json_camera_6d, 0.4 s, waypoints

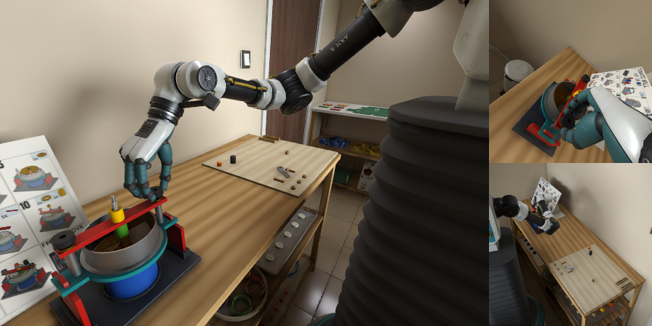R -179 53 468, -1 91 42, -49 36 -79, 22, tips 14 28 124, 24 64 126, 6 65 125, -10 41 57, -22 41 51. Base. Camera 425, 2 -91 -41
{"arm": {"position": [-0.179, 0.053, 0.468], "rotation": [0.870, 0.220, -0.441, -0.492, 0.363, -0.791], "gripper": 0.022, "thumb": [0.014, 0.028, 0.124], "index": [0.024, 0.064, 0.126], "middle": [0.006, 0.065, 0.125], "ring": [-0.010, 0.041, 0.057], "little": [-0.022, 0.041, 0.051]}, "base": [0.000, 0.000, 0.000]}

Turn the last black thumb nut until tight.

{"arm": {"position": [-0.179, 0.053, 0.468], "rotation": [0.289, 0.406, -0.867, -0.957, 0.109, -0.268], "gripper": 0.008, "thumb": [0.016, 0.041, 0.120], "index": [0.023, 0.058, 0.124], "middle": [0.006, 0.058, 0.123], "ring": [-0.010, 0.043, 0.056], "little": [-0.021, 0.042, 0.051]}, "base": [0.000, 0.000, 0.000]}
